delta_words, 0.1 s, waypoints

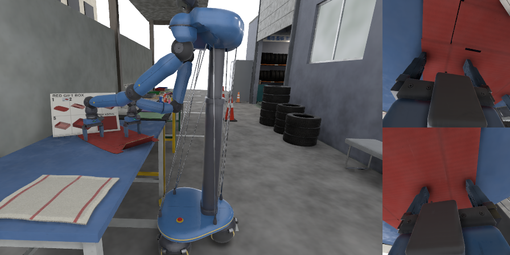R -390 416 1343, 0 100 0, 62 0 78, 94. L -618 417 1257, 0 100 0, 62 0 78, 94. Base. Camera 1232, 1 26 97, 100 -3 0

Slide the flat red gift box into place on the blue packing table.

R right 6 down 4 away 4 ccw 1 open 1 L right 9 down 6 near 2 ccw 1 close 1 B500500500
